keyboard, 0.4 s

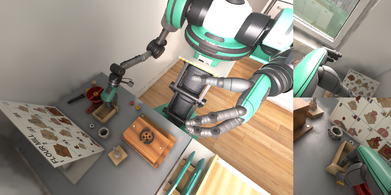R -161 728 438, 6 100 -3, -59 1 -81, 4, tips 15 34 124, 16 61 126, 6 44 74, -10 40 66, -22 39 60. L 111 240 165, -90 35 25, 25 -4 97, 96, tips 15 12 123, 21 -106 124, 4 -106 125, -13 -107 122, -28 -104 102. Base. Camera 775, 4 82 57, 100 -5 0

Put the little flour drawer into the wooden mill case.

R> r2 x4 thumb 3 24 -11 index 4 -24 -12 middle 0 0 -3 ring 0 0 -3 little 0 0 -4
